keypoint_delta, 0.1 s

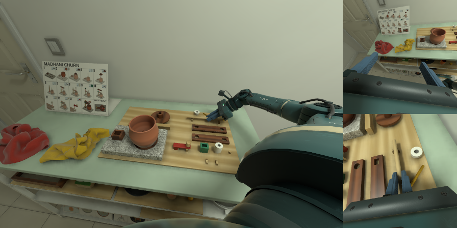R 208 483 567, -70 71 10, 13 0 99, 11. L -406 118 -17, -14 52 85, 93 37 -8, 110. Base. Head -32 39. Camera 520, 0 63 78, 100 0 0

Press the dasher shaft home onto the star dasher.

R486462494508506511503504489 L500500500 B500500500
